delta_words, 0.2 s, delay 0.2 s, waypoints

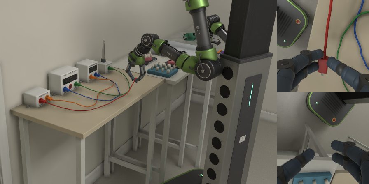R 430 645 2114, -14 94 -30, -10 -31 -94, 27, tips 0 -22 146, 12 22 147, -12 21 147. L 22 680 1808, 2 100 7, -95 0 31, 7, tips 0 14 143, 12 -7 146, -12 -13 146. Base. Camera 769, 2 39 92, 100 -5 0

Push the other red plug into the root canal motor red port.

R right 0t500500500i500501500m500500500 L left 9 up 2 ccw 1 close 7t500482492i500515493m500514494 B500500500
